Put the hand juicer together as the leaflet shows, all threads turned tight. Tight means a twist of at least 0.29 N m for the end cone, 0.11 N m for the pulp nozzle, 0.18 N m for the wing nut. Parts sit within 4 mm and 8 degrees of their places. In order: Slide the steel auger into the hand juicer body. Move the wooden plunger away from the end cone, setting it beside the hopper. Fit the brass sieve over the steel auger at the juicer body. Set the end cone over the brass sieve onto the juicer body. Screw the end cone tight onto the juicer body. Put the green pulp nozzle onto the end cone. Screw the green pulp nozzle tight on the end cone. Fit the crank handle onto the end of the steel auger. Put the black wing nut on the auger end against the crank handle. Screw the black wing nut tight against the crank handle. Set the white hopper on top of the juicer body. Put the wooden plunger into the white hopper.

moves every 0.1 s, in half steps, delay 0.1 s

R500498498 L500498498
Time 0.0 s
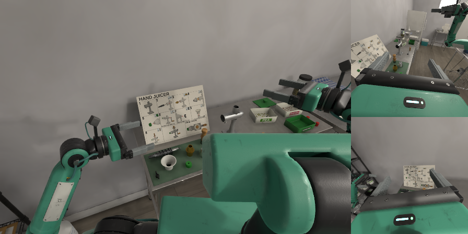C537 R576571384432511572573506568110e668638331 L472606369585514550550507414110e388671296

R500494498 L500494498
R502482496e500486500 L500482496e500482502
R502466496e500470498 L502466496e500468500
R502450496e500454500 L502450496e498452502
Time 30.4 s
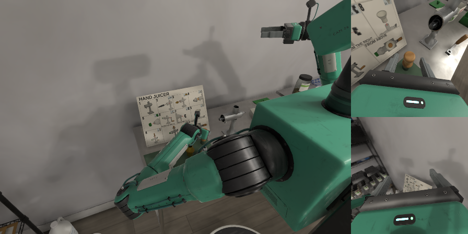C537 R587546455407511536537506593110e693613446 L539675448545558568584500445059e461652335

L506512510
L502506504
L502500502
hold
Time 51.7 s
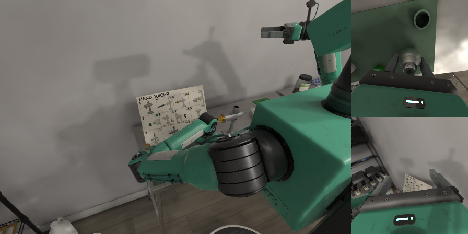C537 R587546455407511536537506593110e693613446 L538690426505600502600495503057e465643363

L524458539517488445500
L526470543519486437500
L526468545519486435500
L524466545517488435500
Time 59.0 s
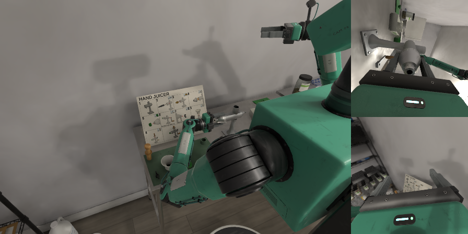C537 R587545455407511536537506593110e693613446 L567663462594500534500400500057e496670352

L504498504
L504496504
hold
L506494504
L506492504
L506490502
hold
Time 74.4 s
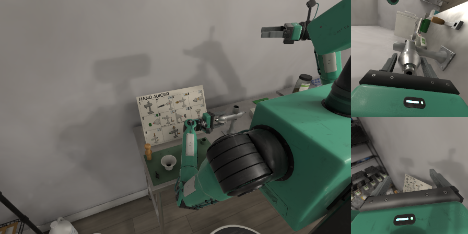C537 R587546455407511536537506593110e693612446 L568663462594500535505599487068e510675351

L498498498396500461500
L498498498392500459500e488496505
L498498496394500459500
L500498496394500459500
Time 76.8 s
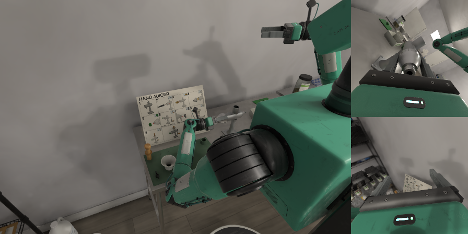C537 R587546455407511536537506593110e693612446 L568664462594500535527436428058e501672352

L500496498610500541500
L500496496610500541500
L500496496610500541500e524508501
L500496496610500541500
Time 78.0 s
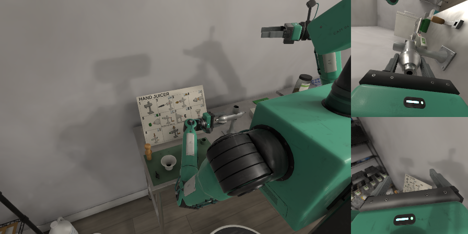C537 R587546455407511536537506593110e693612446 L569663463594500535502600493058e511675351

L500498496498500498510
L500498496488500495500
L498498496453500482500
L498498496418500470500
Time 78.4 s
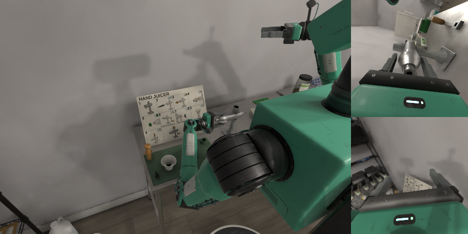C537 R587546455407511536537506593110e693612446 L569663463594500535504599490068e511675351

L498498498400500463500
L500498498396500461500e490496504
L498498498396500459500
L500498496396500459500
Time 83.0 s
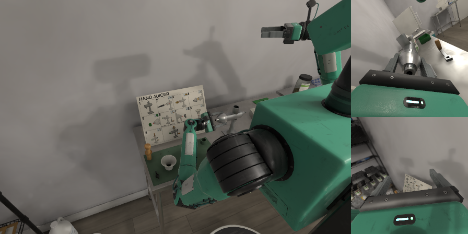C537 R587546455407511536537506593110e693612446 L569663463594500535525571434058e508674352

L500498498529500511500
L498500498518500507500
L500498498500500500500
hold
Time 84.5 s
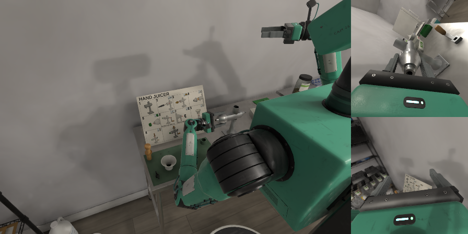C537 R587546455407511536537506593110e693613446 L569663463593500535512594468058e509675352

hold
L500498496506500502500
L500498498508500504500
L500498498510500504500
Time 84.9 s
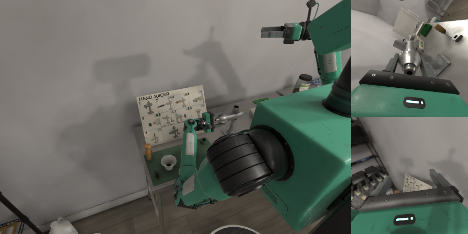C537 R587546455407511536537506593110e693612446 L569663463594500535511595471058e509675352

L500498498510500504500
hold
hold
L500498496498500500510
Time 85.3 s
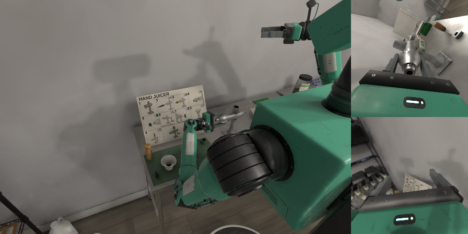C537 R587546455407511536537506593110e693612446 L569663463594500535509596475057e509675352

L500498496492500496500
L498498496465500488500
L498498498443500479477
L498498498453500482500
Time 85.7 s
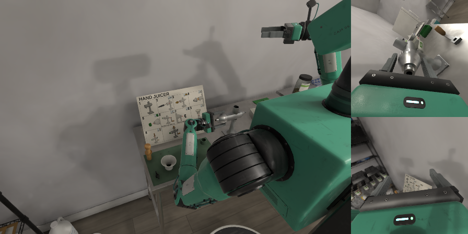C537 R587546455407511536537506593110e693612446 L569663463594501535515590459067e509674352

L498500496478500491500e504500504
hold
hold
hold
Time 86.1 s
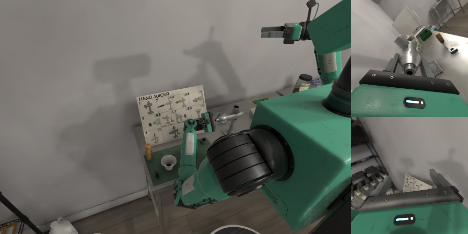C537 R587546455407511536537506593110e693612446 L569664463594500535520582446057e509674352

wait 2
L498498496512500503500
L498498496526500509500
L498498498535500514500
L500498496492500496500
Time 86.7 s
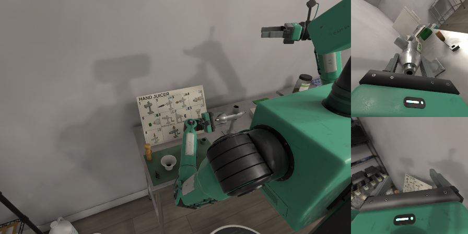C537 R587546455407511536537506593110e693612446 L569663463594500535517587454057e509674352

L500498496480500491500
hold
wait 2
L498500498508500504500
L498500498514500505500
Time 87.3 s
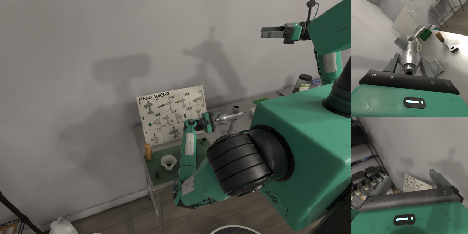C537 R587546455407511536537506593110e693613446 L569663463594500535519584449057e508674352

L498500498520500509500
L498498498522500509500
hold
hold
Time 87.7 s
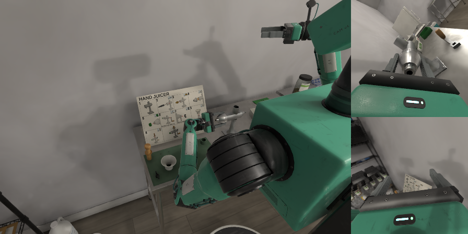C537 R587546455407511536537506593110e693612446 L569664463594500535515590459058e509674352

L500498496504500502500
hold
L500498496504500502518
hold
hold
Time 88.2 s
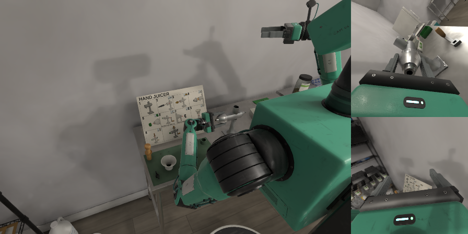C537 R587546455407511536537506593110e693612446 L569664463594500535515591460059e509674352

hold
L496498496
L482498491
L463498484498500500480
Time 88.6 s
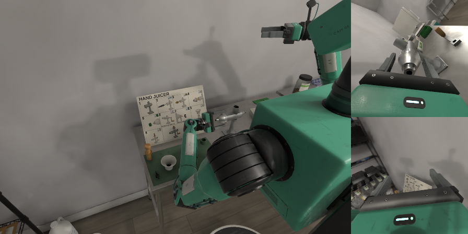C537 R587546455407511536537506593110e693612446 L569664463594500535514591461076e509674352

L442498471490498504500
L430498455479496511500e438494463
L429500443461492522500e416484456
L443500439447490531500e404472463
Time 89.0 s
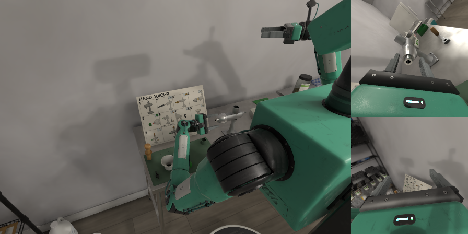C537 R587546455407511536537506593110e693612446 L556664456592510537510587452056e500674346

L451502436442486533500e403462473
L451506436442484533500e411458480
L449510436442480533500e423456486
L449514434444476535500e433456489
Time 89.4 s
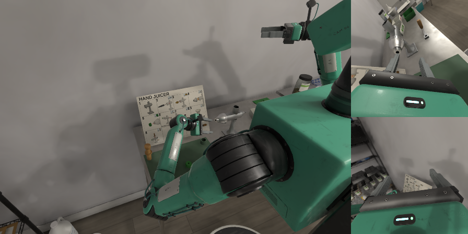C537 R587546455407511536537506593110e693613446 L546665444582546534499561421056e481667339

L447518433446472537500e443460491
L447522433448468537500
L445528435452466538500
L445532435456462540500
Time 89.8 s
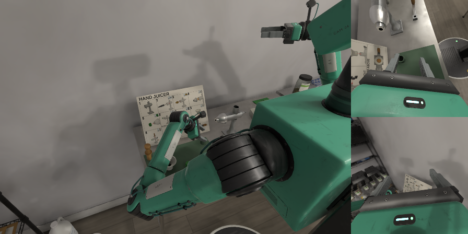C537 R587546455407511536537506593110e693613446 L535669430559577526506528404056e469659336

L445536433460460540500
L445538433462458542500
L443540433464456544500e492494496
L445540435468456544500e486488501
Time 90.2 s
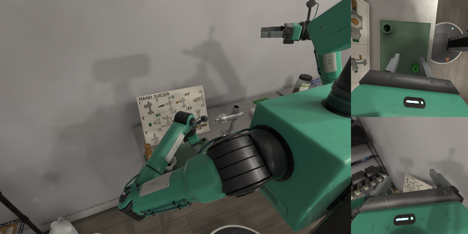C537 R587546455407511536537506593110e693613446 L523677417527595514529505405056e463654334

L455536444474464537500e472470507
L464526458481472529500e465460514
L479514475489484517500e479472511
Le492490506
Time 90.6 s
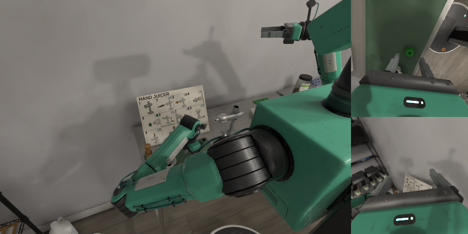C537 R587546455407511536537506593110e693613446 L514684406500600500552500414056e457648335

hold
L502498498
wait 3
L502500500
hold
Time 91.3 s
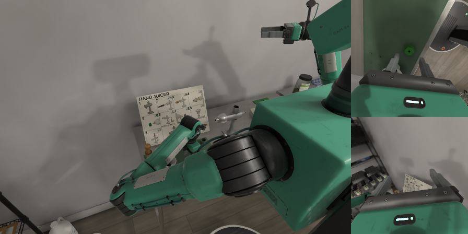C537 R587546455407511536537506593110e693612446 L514684406500600500552500414056e457647335

L502498498
hold
hold
L500520498
L498542498502500500500
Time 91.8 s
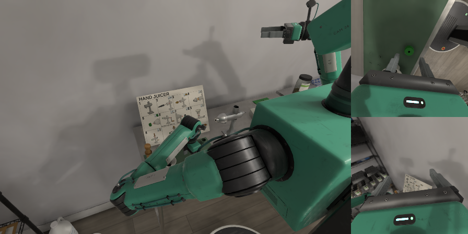C537 R587546455407511536537506593110e693612446 L514684406500600500552500414056e457648336

L500550498
L500544500
L502540500
L500538498
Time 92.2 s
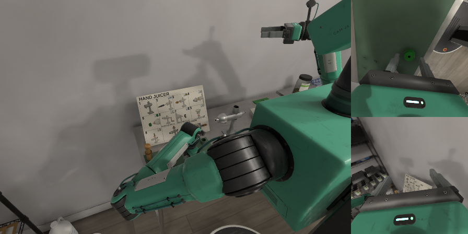C537 R587546455407511536537506593110e693612446 L514694406500600500552500414056e458649333

L500526498
L500512498
L500502498
hold
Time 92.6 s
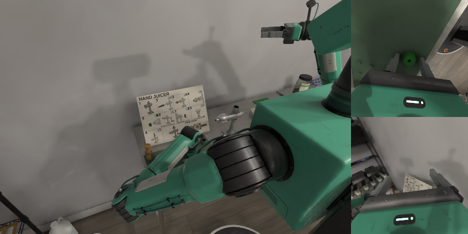C537 R587546455407511536537506593110e693612446 L514699406500600500552500414056e459650332

L500498498500500500464
hold
hold
hold
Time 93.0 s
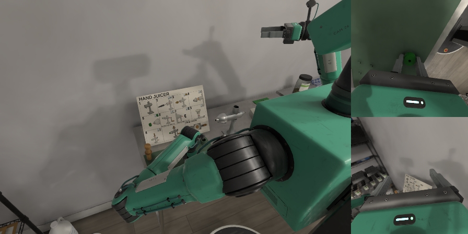C537 R587546455407511536537506593110e693612446 L514699406500600500552500414033e459650332

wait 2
L500480498
L502460500500498498500
L508438508502492490500
L517428519503482480500
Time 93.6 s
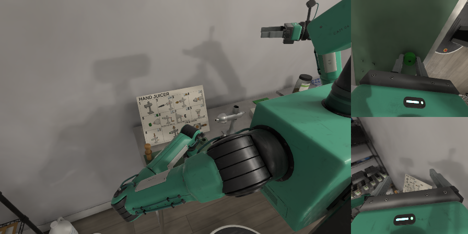C537 R587546455407511536537506593110e693613446 L514694407501600500553500415033e458649333

L530440537504468464500e514514505
L541462552506458450500
L547474558505454442500
L547474560503452440500
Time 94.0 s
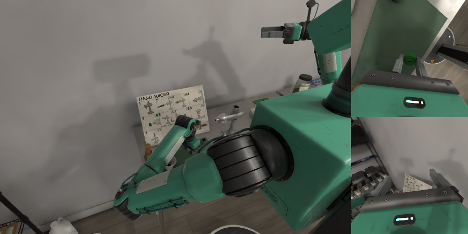C537 R587546455407511536537506593110e693613446 L521683415528596507569485430033e462653333

L547472562499454438500
L545470562497456438500
L545468560491460436500
L543468558487464435500e565548509
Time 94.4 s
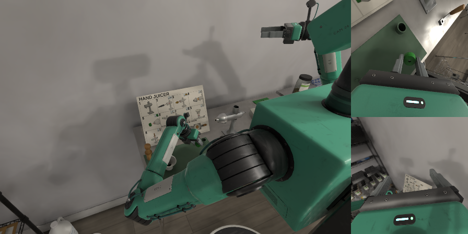C537 R587546455407511536537506593110e693612446 L530677428562576520574451455033e471662332

L543466558485468433500
L541468558483472433500
L541466558479476433500
L539464558477482431500
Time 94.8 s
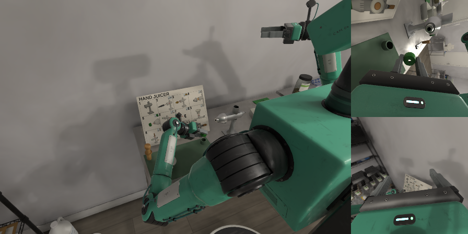C537 R587546455407511536537506593110e693612446 L538672440584547528554419475033e482669335

L537462556474484429500
L535466554477486435500
L536476540484490455500e567516529
L535488524493496478500e547508522
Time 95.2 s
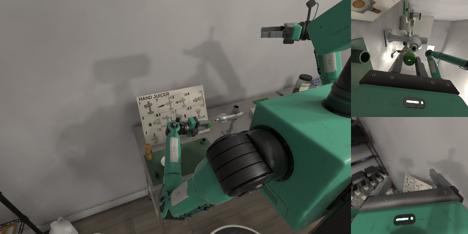C537 R587546455407511536537506593110e693612446 L546665452594508534510401496033e497674341

L522494509
L508498502500500498500
hold
hold
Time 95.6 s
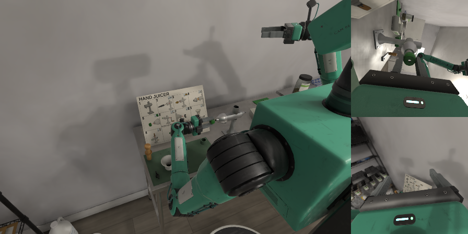C537 R587546455407511536537506593110e693612446 L551663456593499536500400500033e504676344

hold
hold
L498498496
hold
hold
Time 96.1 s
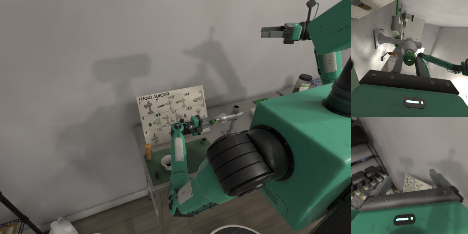C537 R587546455407511536537506593110e693612446 L551663455593500536500400500033e504676344

hold
L510498502500500502500
L520498505
L518498503500502502500
hold
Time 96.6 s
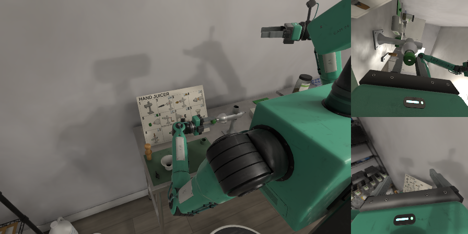C537 R587546455407511536537506593110e693612446 L554663456593501535501400500033e504675345

hold
hold
L500498498
L504498500
L508498502
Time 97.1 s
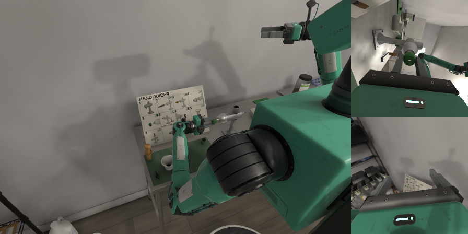C537 R587546455407511536537506593110e693612446 L554663457594501535501400500033e504675345

L510496502
L510498502
L508498502
L508498500
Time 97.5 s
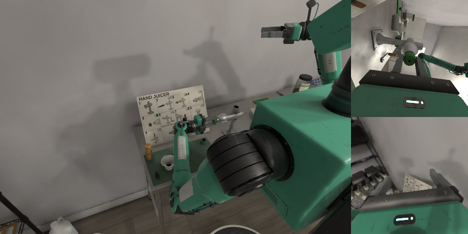C537 R587546455407511536537506593110e693612446 L556663457594501535501400500033e505675346

L508498500
L508498500
hold
L500498496
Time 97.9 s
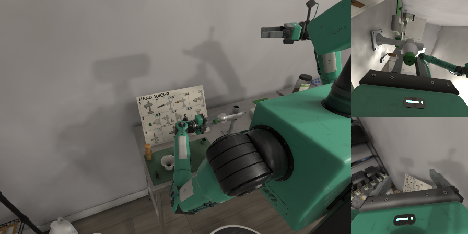C537 R587546455407511536537506593110e693612446 L556663458594501535501400500033e506675346

hold
hold
hold
hold
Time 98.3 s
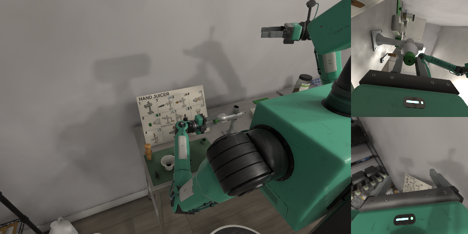C537 R587546455407511536537506593110e693612446 L556663458594501535501400500033e505675346

hold
L502498498539500514500
L502498498580500530500
L502498498600500537500
L502496500602502537500e518502507
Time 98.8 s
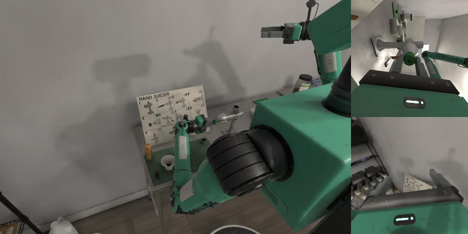C537 R587546455407511536537506593110e693612446 L556664458593501536514407466033e507676346

L502496500602502539500
L502496498602500539500
L502494498602500537500e516502505
L502494498602502537500
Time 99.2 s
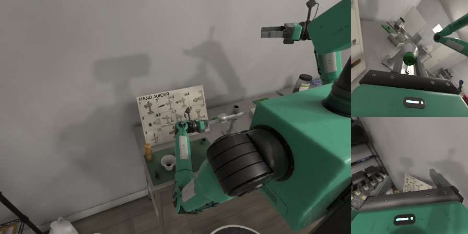C537 R587546455407511536537506593110e693612446 L556664458593501536531450419033e509676346

L504494498602502537500
L504494498602502537500e512500507
L502492496602502537500
L502492496602502539500
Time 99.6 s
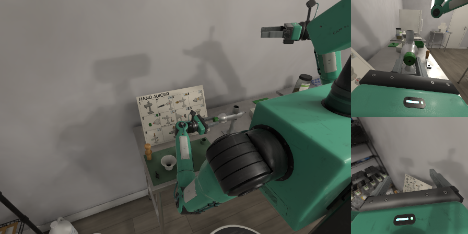C537 R587546455407511536537506593110e693612446 L556664458593501536534534412033e512677347

L500492494602502539500e510500507
L500492494600504537500e512500507
L500492492602504537500e508500508
L498494492596502535500e504498506
